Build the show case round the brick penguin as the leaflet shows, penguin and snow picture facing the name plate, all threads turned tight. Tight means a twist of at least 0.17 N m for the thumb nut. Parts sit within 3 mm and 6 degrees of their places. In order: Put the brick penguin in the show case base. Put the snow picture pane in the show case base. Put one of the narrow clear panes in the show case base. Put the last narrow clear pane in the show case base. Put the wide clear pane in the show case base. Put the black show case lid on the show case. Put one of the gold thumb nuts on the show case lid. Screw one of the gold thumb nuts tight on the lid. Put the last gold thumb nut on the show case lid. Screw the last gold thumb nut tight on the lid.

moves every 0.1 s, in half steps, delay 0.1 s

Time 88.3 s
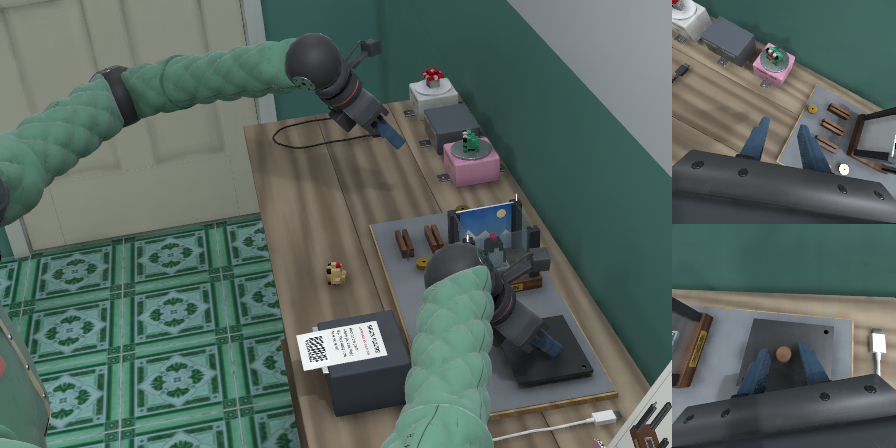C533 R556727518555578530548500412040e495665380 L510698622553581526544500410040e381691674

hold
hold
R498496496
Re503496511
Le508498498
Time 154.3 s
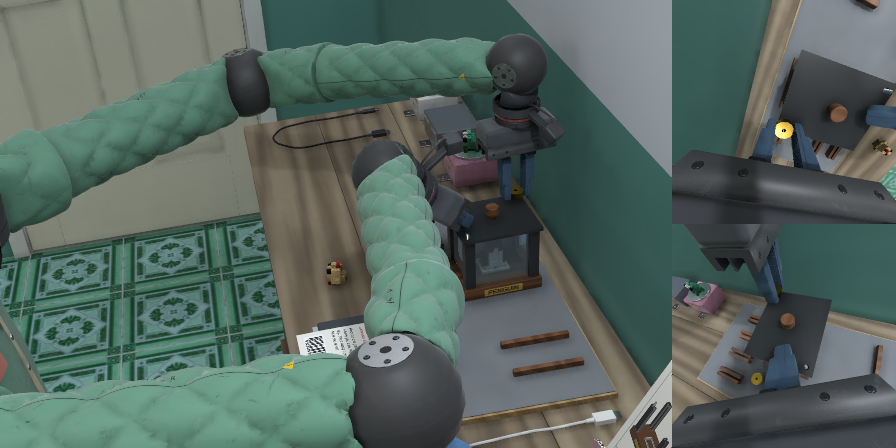C533 R534704563554570546565500424000e500650412 L555705580500600500402500481022e446673640

L497498498500598500500
L497498498500600500500
L497498498502602501500
L497498498501600503500
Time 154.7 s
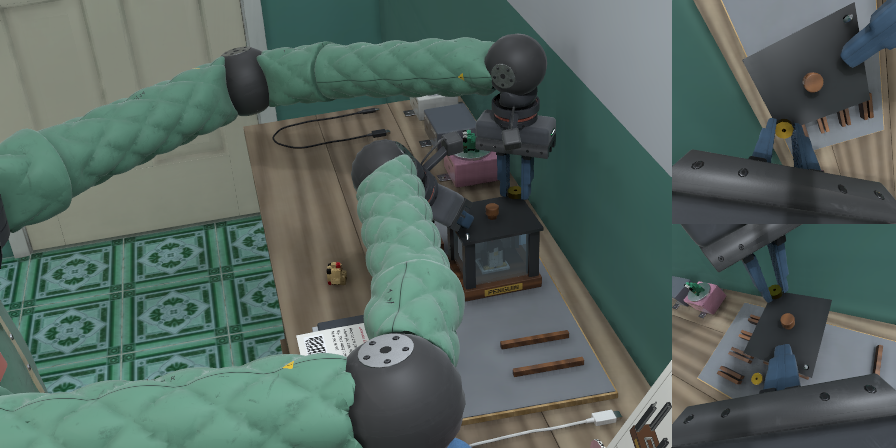C533 R534704563554570546565500424000e500650412 L555705580500600500415500552022e446673640

L497498498501600503500
L497498498502602501500
L497498498500600500500
L497498498499600502500
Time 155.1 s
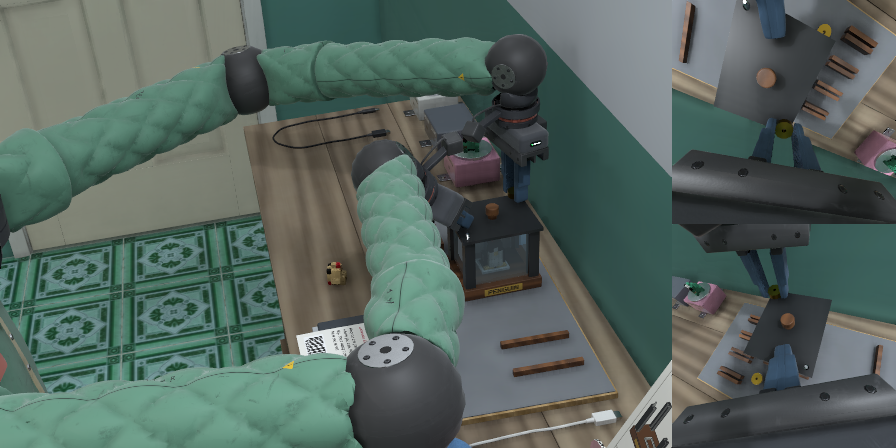C533 R534704563554570546565500424000e500650412 L555705580500600501472499596023e446673640

L498498499501594503500e511494490
L498496499502560501500
hold
hold
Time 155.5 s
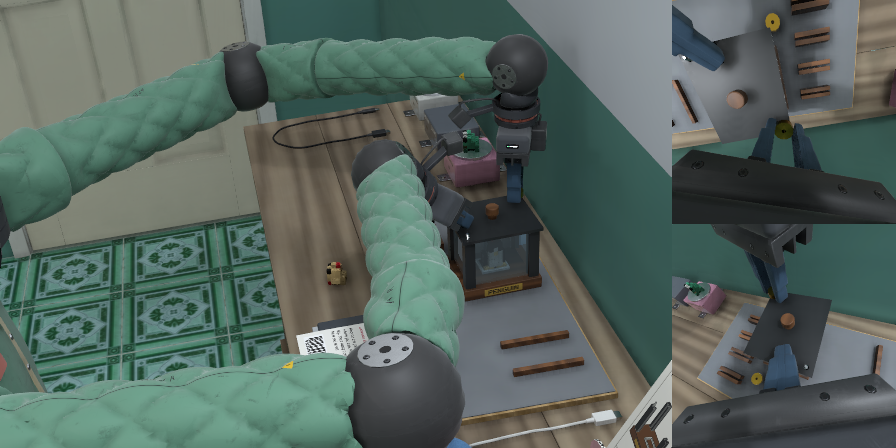C533 R534704563554570546565500424000e500650412 L555705580499600501525500597023e446671640

hold
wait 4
L498496499500500500510
hold
hold
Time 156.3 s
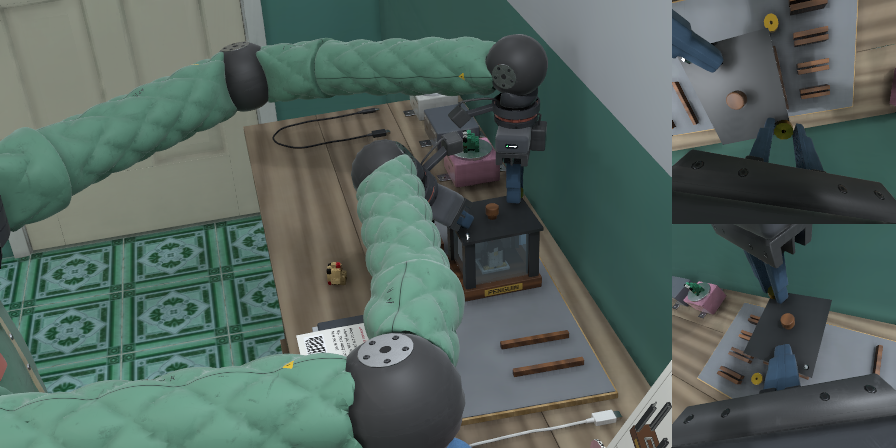C533 R534704563554570546565500424000e500650412 L555705580499600500526500597033e446671640

L498496496
hold
hold
hold
R494490494499508502500 L498496499501454498500
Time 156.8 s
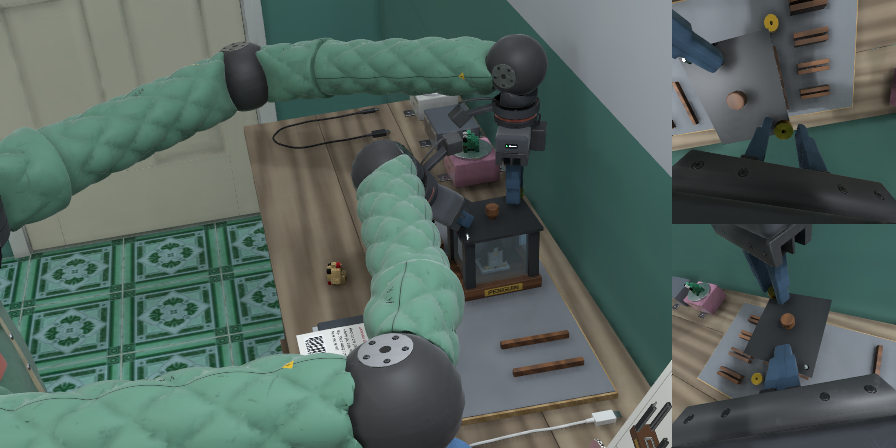C533 R534704563554570546565500424000e500650412 L555705580499600500526500597033e446671640

R489480491498514503500 L498496499501408498500
R482474492499524506500 L497496498500390500500
R477478496499532506540e499484541 L498496496500392500500
R471492506499536506500e500488560 L499496497501388498500
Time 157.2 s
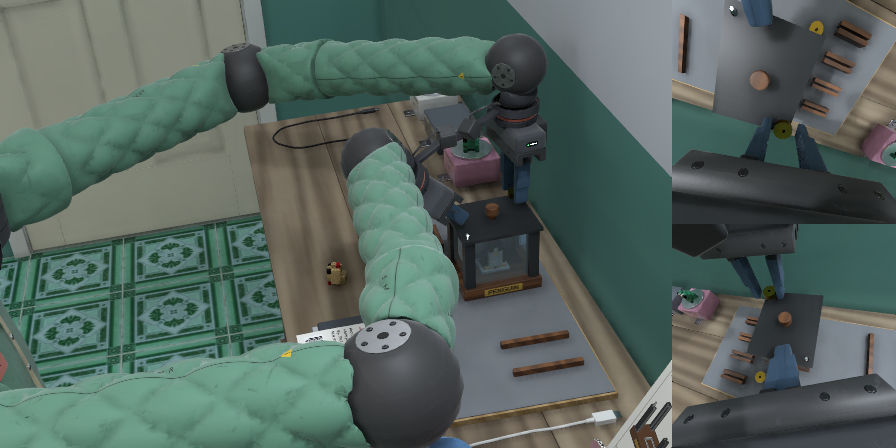C533 R532701562557573538554501416000e500648414 L555705580499600501462499592033e446671640

R468510516497538505500 L498498499501390498500
R467524520498538503500 L498498499500390500500
R467530525499538502500 L498496496498396499500
R467530525499538502500 L499480495498434499500
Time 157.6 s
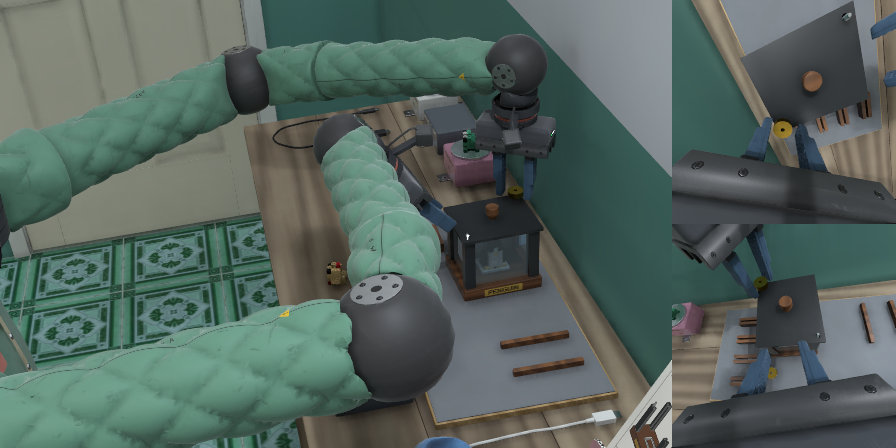C533 R525705566563575520528502404040e500645428 L555705580499600501406499534033e446672640

R464530525499538502500 L499466495496476500467
R463530524499538502500 L499468490484492500500
R464530525499538502500e488526588 L498482487473490498500
R469530526499538502500 L499492486469488498500
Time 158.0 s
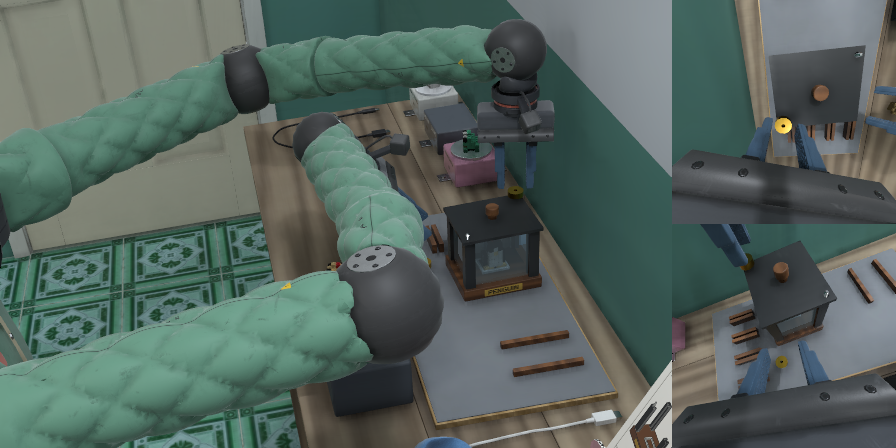C533 R518712572565576501499501400040e499649446 L555700579500600492401501512021e446672640

R472532521498534503500 L500496484466488499500
R479536516499530502500 L500498484463488499500
R489534510500524500500 L502498485466488499500
R498528503500514500500 L502498485466488499500
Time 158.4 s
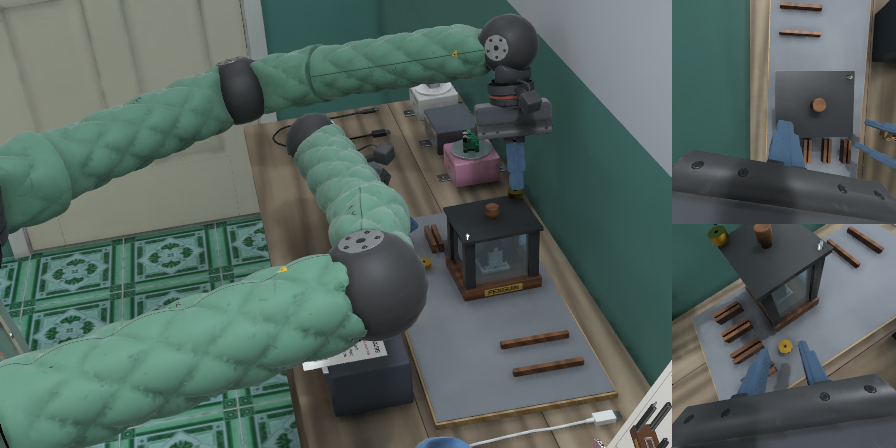C533 R513720577562577484475500403040e496654460 L555700576502594467400503503000e442679643

R506520497499506502500 L500502484464488498500
R506508497 L500502484466486499500
L501500487466486499500
L501498487466488499500
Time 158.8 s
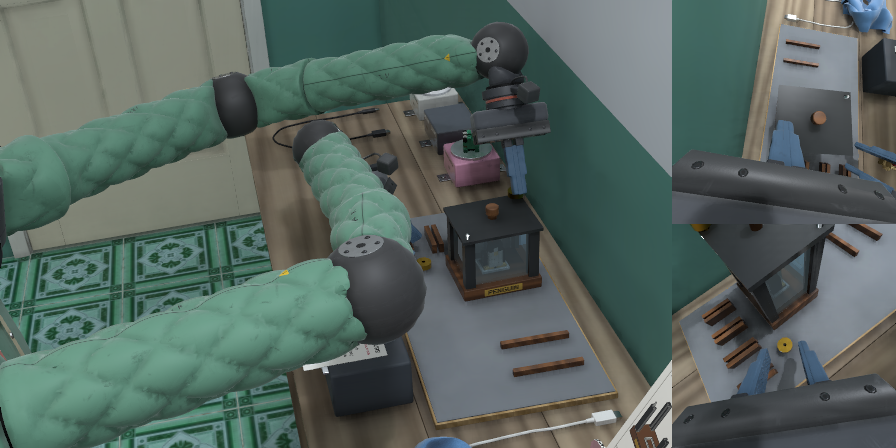C533 R514724577560578481471500404040e495658463 L556701573507583444400503492000e438687646

L502500489468490500500
L502500489473490498500
L501500491478492499500
L500498493485494498500
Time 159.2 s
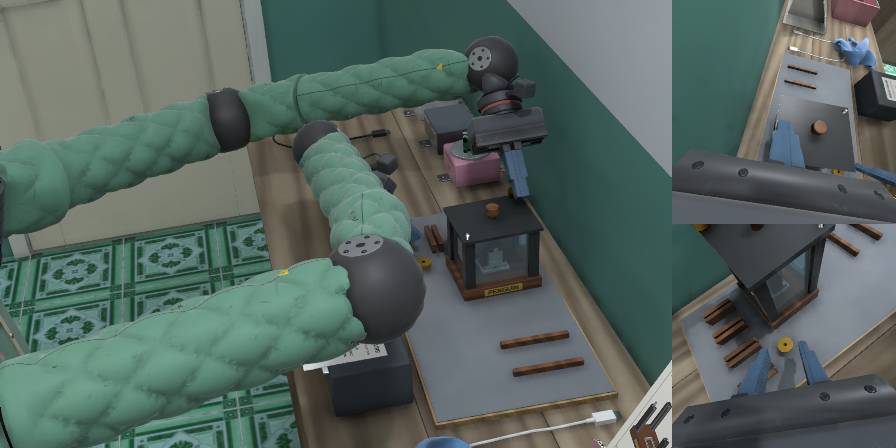C533 R514724577560578481471500404040e495658464 L556702571513568428401501483000e434695648

L499496495491496499500
hold
hold
hold
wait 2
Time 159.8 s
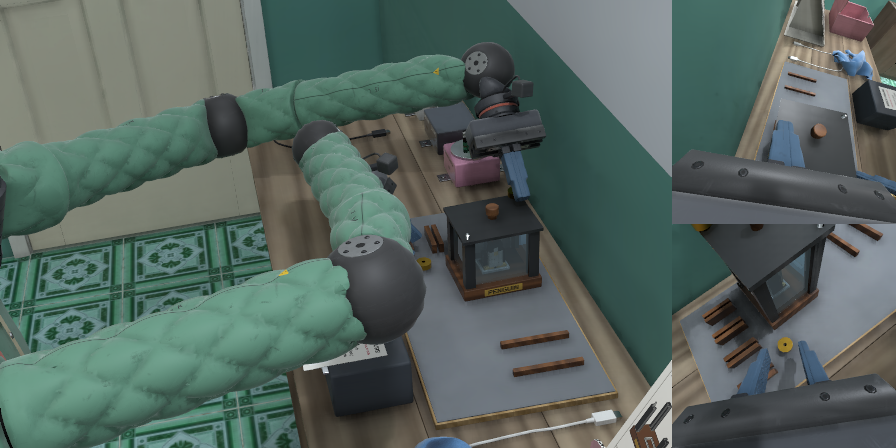C533 R514724577560578481471500404040e495658463 L557702571515564425402500481000e432698649

hold
R505506496501502498500 L498500496
R511516493501504498500 L498502496
R517522491502504501500 L497504498
R517520491502504501500 L497504498
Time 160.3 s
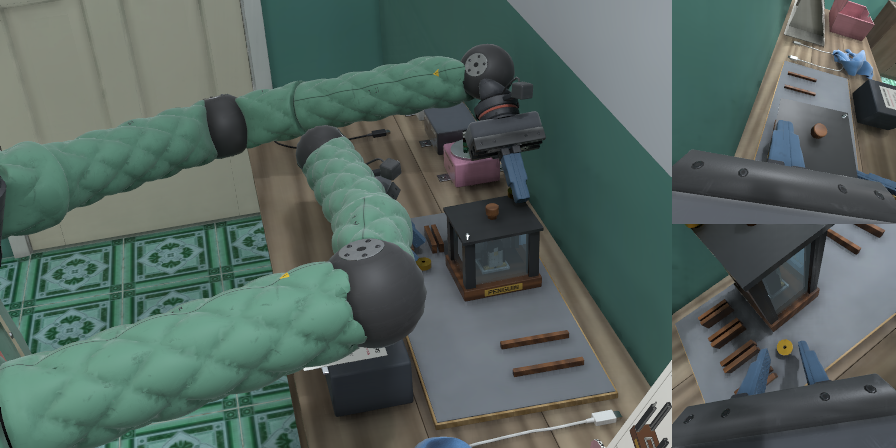C533 R516727576560577480469500405040e496659463 L556702571514564425402500481000e432698649

R514518492 L497504498
R510512494 L497504498
R505504496 L497502498
L498502499
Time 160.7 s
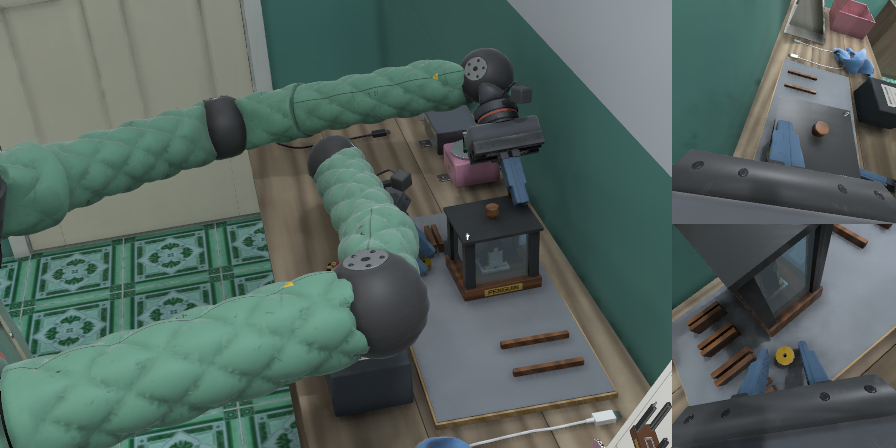C533 R519731575560578480468500405040e496662462 L556704571514564425402500481000e431699649

hold
R499498497500500500478 L499500497
hold
hold
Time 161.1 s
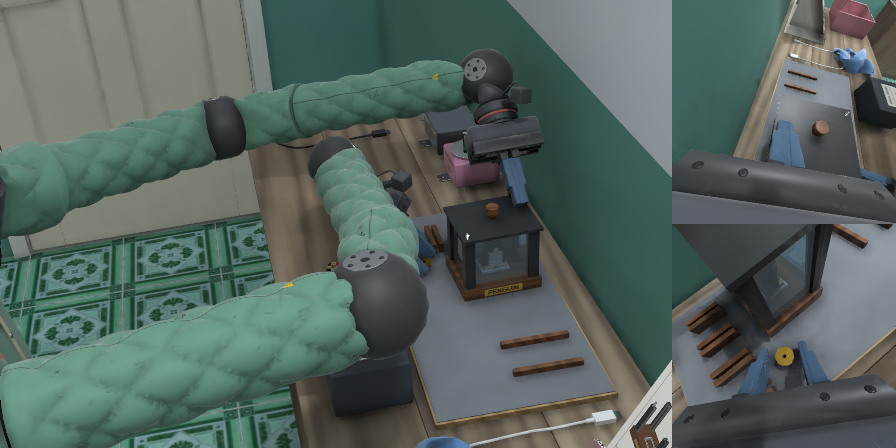C533 R519731575560578480468500405028e496662462 L556704571515564425402500481000e431699649

hold
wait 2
R498478499
R498454496
R497424489
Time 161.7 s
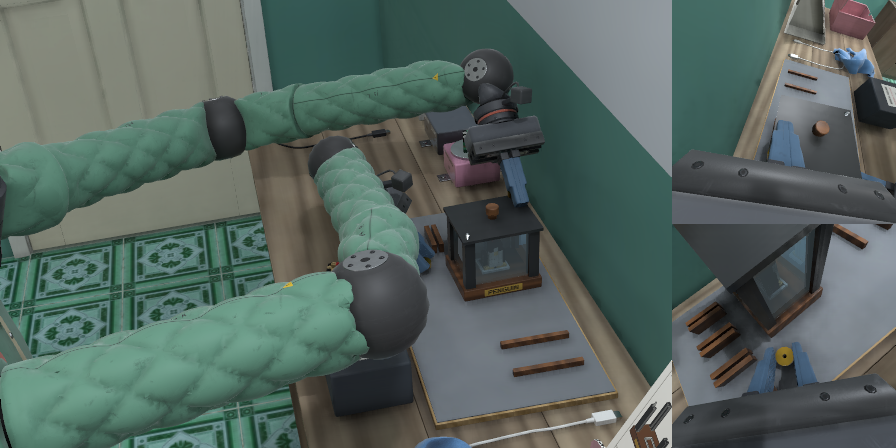C533 R520730575560578480468500405024e496662462 L556704571515564424402500481000e431699649

R495408476
R498408452500498500500
R505420431
R532432429500498500500
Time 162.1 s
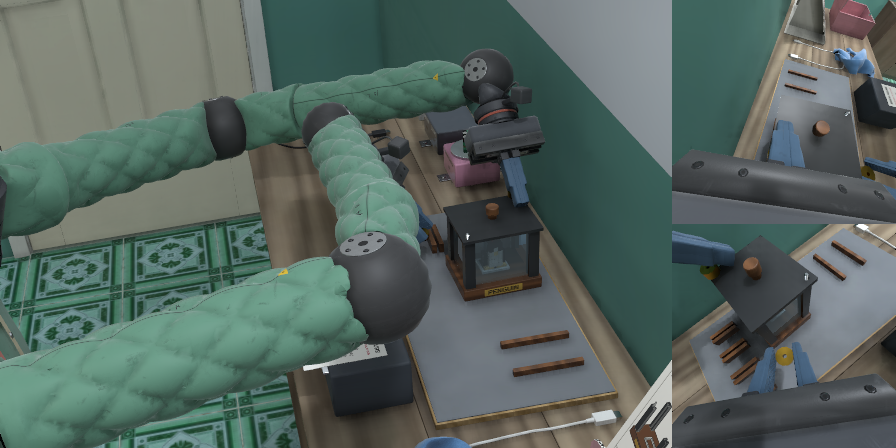C533 R519712570560578481469501405024e497652455 L556704571515564424402500481000e431699649

R560444438
R568456452e504482458
R561470464498498499500 Le507498495
R537488480
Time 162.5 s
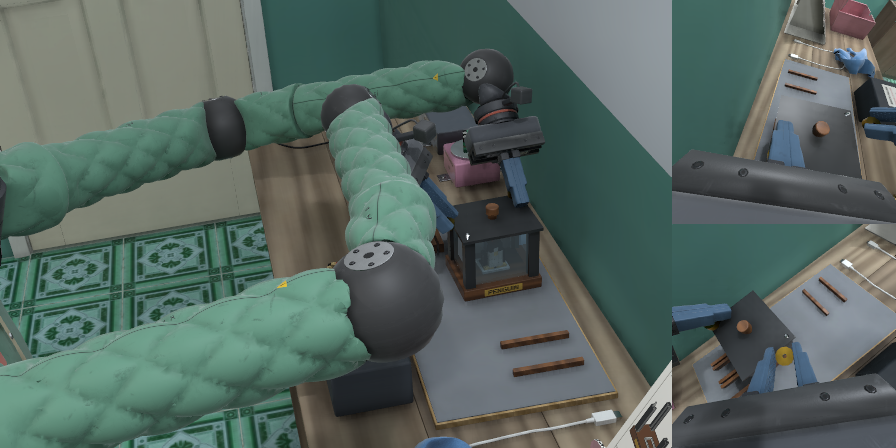C533 R530700556560578481470501405024e498645441 L556704571515564425402500481000e431699649

R515504490
R503508495
hold
hold
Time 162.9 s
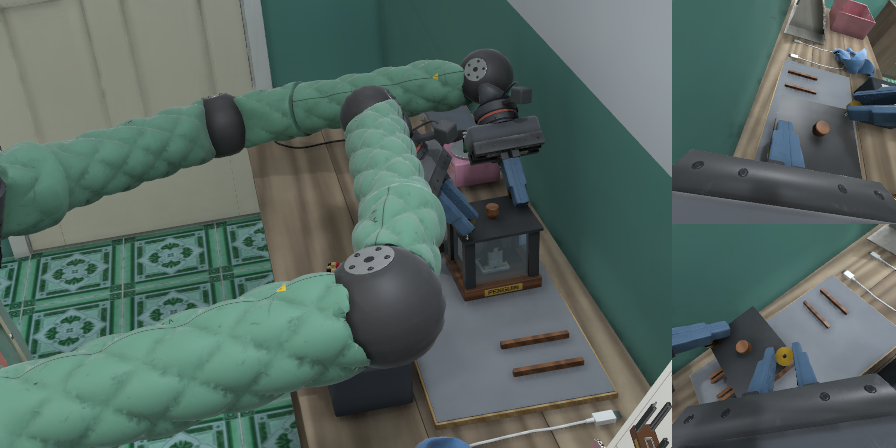C533 R535700554561577481471500404024e499644438 L556704571515564424402500481000e431698650

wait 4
R498498499
R498500499
R498502499
R498502499
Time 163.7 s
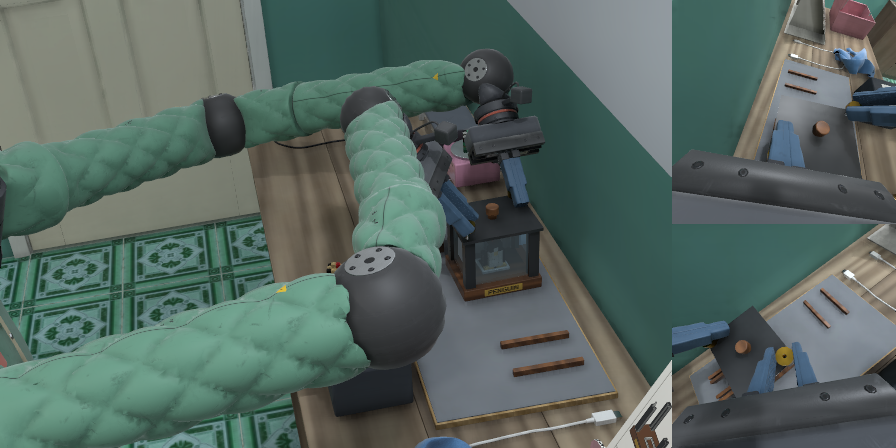C533 R535701554561577481471500404024e499645438 L556704571515564425402500481000e431698650

R499502497
R499502497
R498504499
R497502498
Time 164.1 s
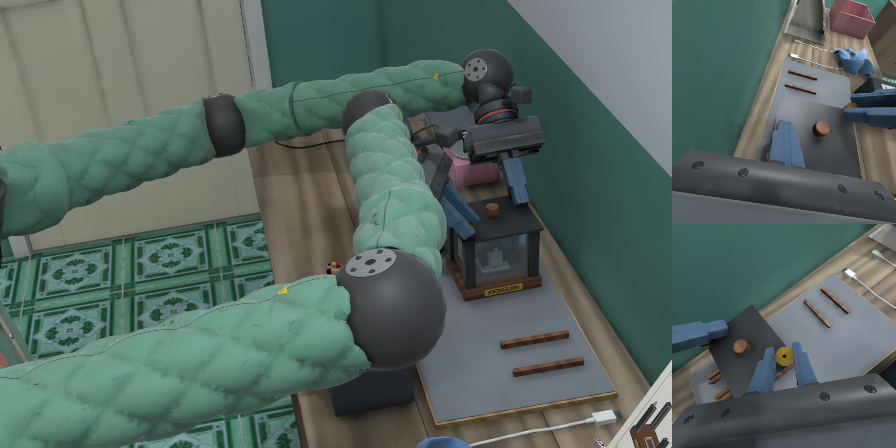C533 R535702554561577481471500404024e499645438 L556704571515564425402500481000e431698650

R497500498
R498500499
hold
R498500499502500501500
hold
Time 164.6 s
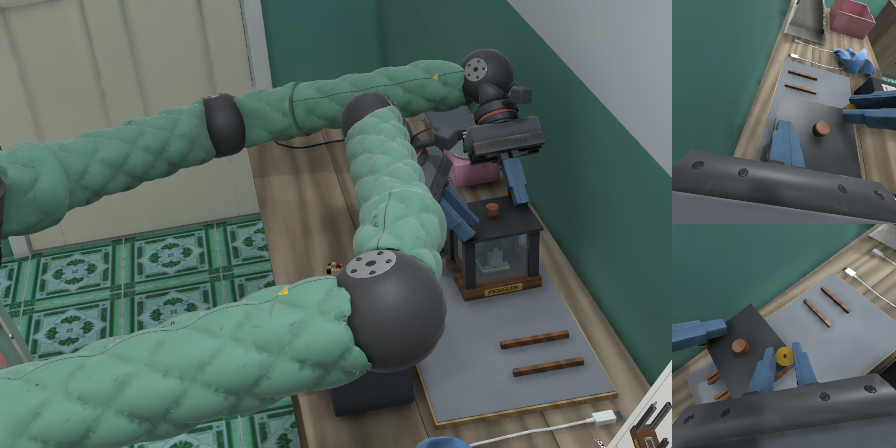C533 R535703554561577481470500404024e499646438 L556704571515564425402500481000e431698650

hold
R498500499500500500510
hold
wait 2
R498498496502500504500
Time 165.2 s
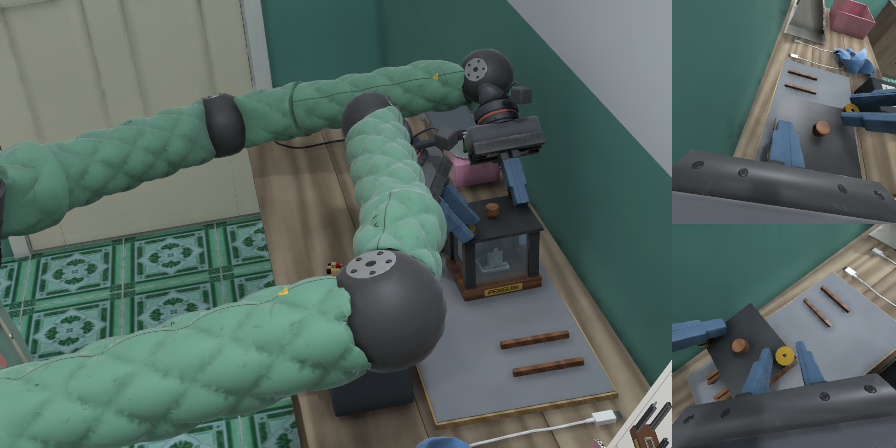C533 R535703554561577481470500405034e499646438 L556704571515564425402500481000e431698650

R498498496504500509500
R498498496505500519500
R497500498509500528500
R496500500510500534500
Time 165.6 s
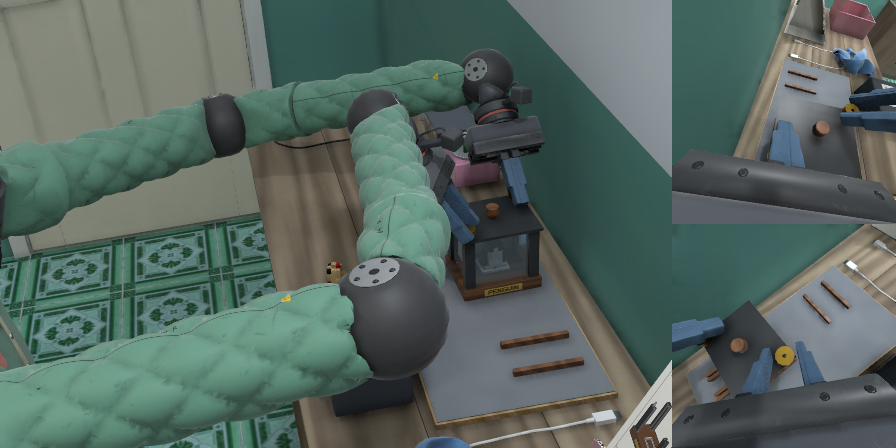C533 R535703554554582483470500405034e499648437 L556704571515564425402500481000e431698650

R497500498511500537500
R496500500511500537500
R496498500511500537500
R494498499511500537500
